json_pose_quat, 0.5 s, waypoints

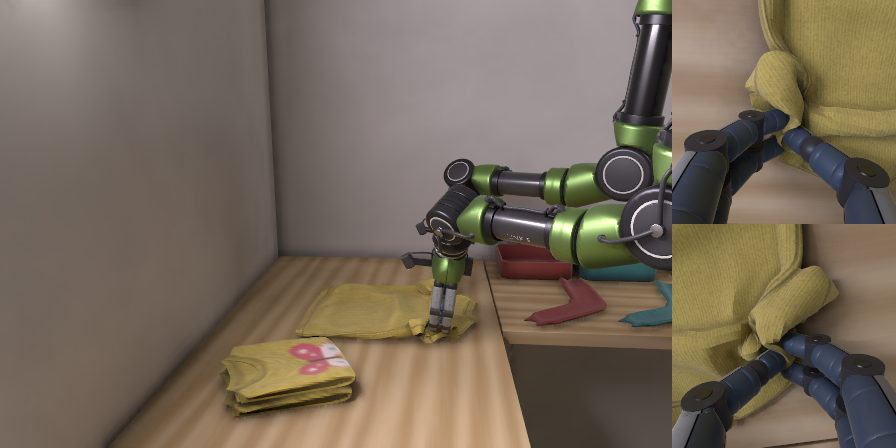R 457 -288 29, 15 1 -99, 7 -100 0, 0, tips 0 -6 146, 12 6 147, -12 4 147. L 434 -57 30, 12 1 -99, 9 -100 0, 0, tips 0 7 146, 12 -5 147, -12 -5 148. Base. Camera 283 991 467, 31 -92 -23, -95 -31 -3
{"right": {"position": [0.457, -0.288, 0.029], "rotation": [0.002, -0.996, -0.036, -0.078], "gripper": 0.000, "thumb": [0.000, -0.006, 0.146], "index": [0.012, 0.006, 0.147], "middle": [-0.012, 0.004, 0.147]}, "left": {"position": [0.434, -0.057, 0.030], "rotation": [0.001, -0.997, -0.045, -0.061], "gripper": 0.000, "thumb": [0.000, 0.007, 0.146], "index": [0.012, -0.005, 0.147], "middle": [-0.012, -0.005, 0.148]}, "base": [0.000, 0.000, 0.000]}

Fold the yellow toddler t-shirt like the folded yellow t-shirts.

{"right": {"gripper": 0.039, "thumb": [0.000, -0.030, 0.145], "index": [0.012, 0.028, 0.146], "middle": [-0.012, 0.028, 0.146]}, "left": {"gripper": 0.039, "thumb": [0.000, 0.030, 0.145], "index": [0.012, -0.028, 0.146], "middle": [-0.012, -0.028, 0.146]}}
